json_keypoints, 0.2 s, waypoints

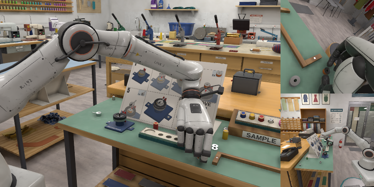R 415 -537 1, -8 -4 -100, -94 -33 9, 14, tips 24 41 155, 25 92 157, 9 62 105, -14 57 94, -30 56 85. Camera -317 -595 447, 89 33 -31, 35 -94 2
{"arm": {"points": [424.3, -532.3, 120.3, 431.0, -531.0, -0.7, 398.8, -542.4, 2.3], "thumb": [24.3, 41.2, 155.0], "index": [24.6, 92.2, 156.7], "middle": [8.9, 61.5, 105.5], "ring": [-13.9, 57.1, 94.2], "little": [-30.2, 55.5, 85.0]}}

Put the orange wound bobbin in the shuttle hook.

{"arm": {"points": [424.5, -532.8, 118.5, 428.0, -532.8, -2.3, 402.4, -541.8, 0.1], "thumb": [23.9, 46.7, 155.1], "index": [24.6, 87.4, 156.7], "middle": [8.8, 61.6, 106.0], "ring": [-14.1, 57.1, 94.5], "little": [-29.3, 55.3, 84.4]}}
